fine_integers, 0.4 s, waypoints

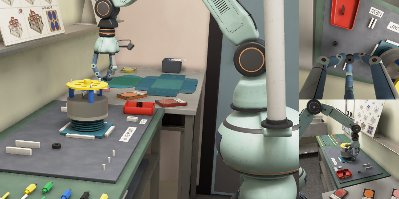R 505 -73 159, 1 -1 -100, 19 98 0, 21, tips 0 -17 146, 17 10 146, -16 9 146. Base. Camera 67 1431 465, 17 -95 -24, -98 -18 3
50481,-7280,15929,2988,31158,-86,2053,0,-1718,14635,1659,1019,14638,-1574,903,14579,0,0,0

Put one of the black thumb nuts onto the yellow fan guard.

51710,-2980,20929,-6609,30640,-29,622,0,-771,14186,464,195,14002,-428,259,13981,-46,-49,3
